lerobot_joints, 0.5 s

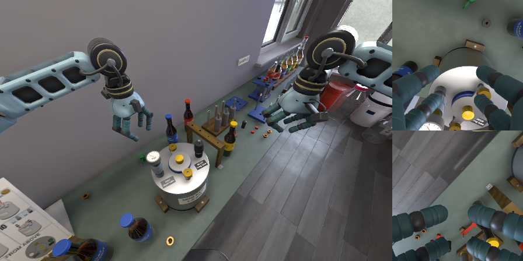R joints 118 61 -98 107 -72 101 139, 436 -260 1071, 0 0 -100, 2 100 0, 16, tips 18 -16 109, 19 17 109, -19 16 109, -19 -16 109. L joints 103 48 -86 103 -77 102 27, 457 191 1047, -2 -1 -100, 87 -49 -1, 38, tips 19 27 131, 19 -27 131, -19 -27 131, -19 27 131. Torso joints 667. Base. Head 0 45. Camera 135 0 1370, 70 0 -71, 0 -100 0
{"right_j1.pos": 117.5, "right_j2.pos": 60.6, "right_j3.pos": -98.1, "right_j4.pos": 107.3, "right_j5.pos": -72.2, "right_j6.pos": 100.9, "right_j7.pos": 138.9, "right_grip.pos": 15, "right_thumb_x.pos": 18.5, "right_thumb_y.pos": -16.0, "right_thumb_z.pos": 109.2, "right_index_x.pos": 18.6, "right_index_y.pos": 16.7, "right_index_z.pos": 108.7, "right_middle_x.pos": -18.6, "right_middle_y.pos": 16.4, "right_middle_z.pos": 108.9, "right_ring_x.pos": -18.6, "right_ring_y.pos": -16.3, "right_ring_z.pos": 108.8, "left_j1.pos": 102.7, "left_j2.pos": 48.4, "left_j3.pos": -85.7, "left_j4.pos": 102.5, "left_j5.pos": -77.4, "left_j6.pos": 101.7, "left_j7.pos": 26.7, "left_grip.pos": 34, "left_thumb_x.pos": 18.6, "left_thumb_y.pos": 27.0, "left_thumb_z.pos": 131.0, "left_index_x.pos": 18.6, "left_index_y.pos": -27.0, "left_index_z.pos": 131.1, "left_middle_x.pos": -18.6, "left_middle_y.pos": -27.4, "left_middle_z.pos": 131.3, "left_ring_x.pos": -18.6, "left_ring_y.pos": 27.3, "left_ring_z.pos": 131.1, "t1.pos": 667.3, "forward.pos": 0.0, "left.pos": 0.0, "turn_left.pos": 0.0, "pan.pos": -0.1, "tilt.pos": 45.0}

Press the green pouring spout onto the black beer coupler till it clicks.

{"right_j1.pos": 117.4, "right_j2.pos": 60.7, "right_j3.pos": -98.2, "right_j4.pos": 107.4, "right_j5.pos": -72.3, "right_j6.pos": 100.8, "right_j7.pos": 138.9, "right_grip.pos": 15, "right_thumb_x.pos": 18.5, "right_thumb_y.pos": -15.9, "right_thumb_z.pos": 109.5, "right_index_x.pos": 18.6, "right_index_y.pos": 16.6, "right_index_z.pos": 108.9, "right_middle_x.pos": -18.6, "right_middle_y.pos": 16.5, "right_middle_z.pos": 108.8, "right_ring_x.pos": -18.6, "right_ring_y.pos": -15.9, "right_ring_z.pos": 108.1, "left_j1.pos": 101.2, "left_j2.pos": 46.5, "left_j3.pos": -91.1, "left_j4.pos": 85.7, "left_j5.pos": -82.3, "left_j6.pos": 97.4, "left_j7.pos": 60.3, "left_grip.pos": 34, "left_thumb_x.pos": 18.6, "left_thumb_y.pos": 26.8, "left_thumb_z.pos": 131.0, "left_index_x.pos": 18.6, "left_index_y.pos": -27.7, "left_index_z.pos": 131.3, "left_middle_x.pos": -18.6, "left_middle_y.pos": -27.3, "left_middle_z.pos": 131.3, "left_ring_x.pos": -18.6, "left_ring_y.pos": 27.2, "left_ring_z.pos": 131.1, "t1.pos": 668.6, "forward.pos": -0.1, "left.pos": 0.0, "turn_left.pos": 0.0, "pan.pos": -0.1, "tilt.pos": 45.0}
